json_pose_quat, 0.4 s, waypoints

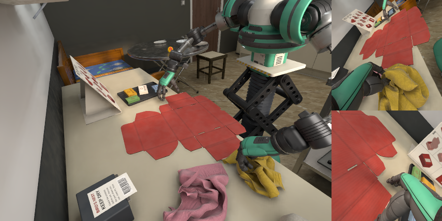R 492 -136 828, -17 -6 -98, 94 30 -18, 96, tips 15 -12 123, 21 102 125, 4 106 125, -13 107 122, -28 104 102. L 393 448 838, 0 -1 -100, -57 82 -1, 0, tips 21 -62 119, 20 -75 127, 5 -41 122, -12 -52 122, -28 -54 109. Base. Camera 717 743 1298, -18 -82 -54, -96 26 -8
{"right": {"position": [0.492, -0.136, 0.828], "rotation": [0.051, -0.588, -0.804, 0.073], "gripper": 0.096, "thumb": [0.015, -0.012, 0.123], "index": [0.021, 0.102, 0.125], "middle": [0.004, 0.106, 0.125], "ring": [-0.013, 0.107, 0.122], "little": [-0.028, 0.104, 0.102]}, "left": {"position": [0.393, 0.448, 0.838], "rotation": [0.000, 0.300, -0.954, 0.003], "gripper": 0.000, "thumb": [0.021, -0.062, 0.119], "index": [0.020, -0.075, 0.127], "middle": [0.005, -0.041, 0.122], "ring": [-0.012, -0.052, 0.122], "little": [-0.028, -0.054, 0.109]}, "base": [0.000, 0.000, 0.000]}

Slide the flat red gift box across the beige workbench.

{"right": {"rotation": [0.047, -0.587, -0.806, 0.068], "thumb": [0.015, -0.013, 0.122], "index": [0.021, 0.105, 0.124], "middle": [0.003, 0.107, 0.125], "ring": [-0.012, 0.106, 0.122], "little": [-0.028, 0.104, 0.103]}, "left": {"rotation": [-0.001, 0.305, -0.952, 0.005], "gripper": 0.027, "thumb": [0.015, -0.026, 0.124], "index": [0.021, -0.070, 0.126], "middle": [0.004, -0.068, 0.124], "ring": [-0.012, -0.066, 0.121], "little": [-0.028, -0.071, 0.109]}, "base": [0.000, 0.000, 0.001]}
